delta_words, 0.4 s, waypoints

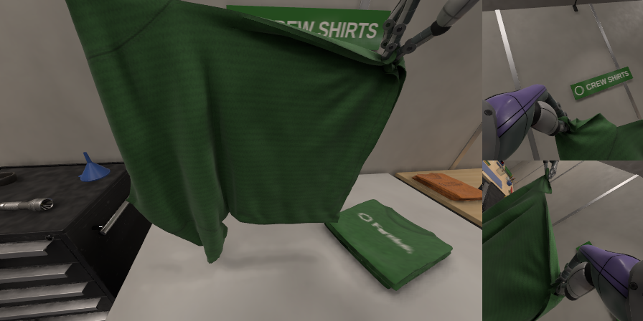R 270 -38 344, -5 82 57, -76 -41 51, 0, tips 14 38 124, 21 50 126, 3 49 125, -12 47 122. L -218 -159 305, 37 71 59, -1 64 -77, 0, tips 14 -42 125, 23 -50 126, 8 -53 127, -13 -47 121. Base. Head -5 28. Camera 1397, 0 47 88, 100 0 0

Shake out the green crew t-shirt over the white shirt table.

R down 1 tipaway 0t506534483i498478490m502491495r500499500 L left 1 tipaway 0t506466481i495521489m497513492 B453488501
